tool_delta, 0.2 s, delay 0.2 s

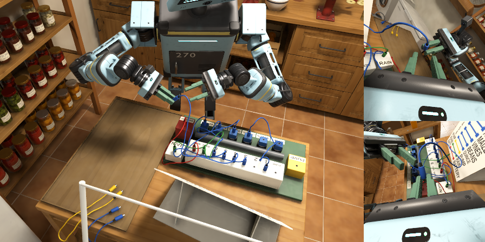R -33 767 824, 81 52 -28, -32 -1 -95, 13. L 37 757 843, -92 19 -34, -39 -54 74, 34. Base. Camera 1023, 1 73 68, 100 -1 0

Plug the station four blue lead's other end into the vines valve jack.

R500500500500500500487 L505501511499501500500 B500500500
